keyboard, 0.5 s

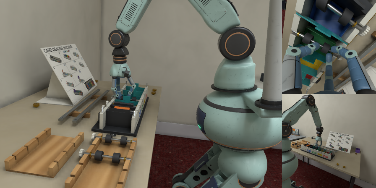R -73 286 939, 7 100 -1, -99 7 12, 26, tips 0 -35 146, 12 7 148, -12 7 148. Base. Camera 368, 2 28 96, 100 -7 0

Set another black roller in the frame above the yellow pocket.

> r18 s2 x3 index -1 -1 -1
